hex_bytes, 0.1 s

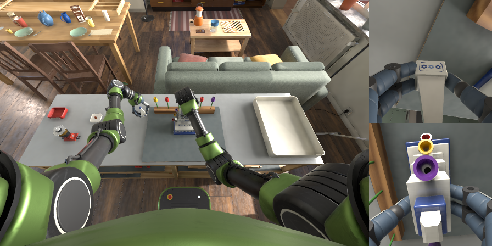R 1 725 487, 1 100 -2, 1 -2 -100, 37, tips 0 -27 145, 12 27 146, -12 27 147. L -281 804 533, 18 96 -23, 94 -9 33, 30, tips 0 24 145, 12 -24 146, -12 -23 146. Base. Head 0 60. Camera 1734, 0 87 49, 100 0 0

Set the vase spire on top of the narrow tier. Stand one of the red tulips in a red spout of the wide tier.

8008007F2800800800AD080080080080081D80280081C8027BE85B7AC800800800E0F800800800800800800800800800800800800800800
